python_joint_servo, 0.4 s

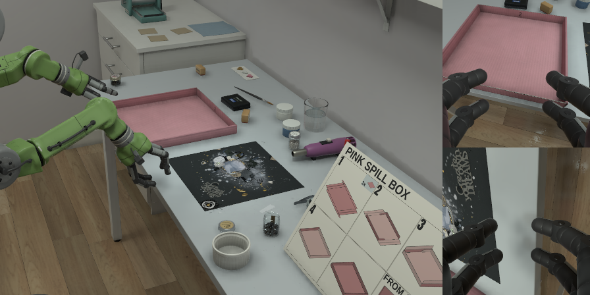R joints -25 -22 31 91 141 82 4, 493 -70 798, 55 -1 -83, -83 1 -55, 34, tips 19 -26 145, 18 24 145, -18 24 145, -18 -23 145. L joints 5 -61 49 110 158 50 -93, 441 253 919, 80 17 -57, 21 -98 0, 60, tips 18 38 147, 18 -38 147, -18 -38 147, -18 38 147. Torso joints 725. Base. Camera 61 -1433 1651, 37 80 -48, 91 -41 1
right.servo_j([-0.441, -0.389, 0.537, 1.581, 2.467, 1.427, 0.075])
right.gripper.move(0.034)
right.move_thumb(0.019, -0.026, 0.145)
right.move_index(0.018, 0.024, 0.145)
right.move_middle(-0.018, 0.024, 0.145)
right.move_ring(-0.018, -0.023, 0.145)
left.servo_j([0.082, -1.068, 0.855, 1.917, 2.762, 0.877, -1.620])
left.gripper.move(0.060)
left.move_thumb(0.018, 0.038, 0.147)
left.move_index(0.018, -0.038, 0.147)
left.move_middle(-0.018, -0.038, 0.147)
left.move_ring(-0.018, 0.038, 0.147)
torso.move(0.725)
base.move(0.000, 0.000, 0.000)

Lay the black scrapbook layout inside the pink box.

right.servo_j([-0.299, 0.023, 0.546, 1.145, 2.507, 1.758, -0.234])
right.gripper.move(0.024)
right.move_thumb(0.019, -0.020, 0.145)
right.move_index(0.018, 0.015, 0.145)
right.move_middle(-0.018, 0.015, 0.145)
right.move_ring(-0.018, -0.016, 0.145)
left.servo_j([0.083, -1.067, 0.854, 1.917, 2.764, 0.877, -1.621])
left.gripper.move(0.061)
